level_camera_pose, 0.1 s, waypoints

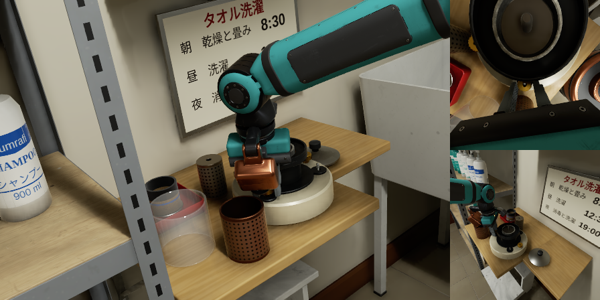R 9 445 803, 2 99 14, 99 0 -15, 31. Camera 518, -6 40 91, 99 16 0
R502611451502599514599500485031

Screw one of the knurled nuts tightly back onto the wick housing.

R503611451495599513592500538031
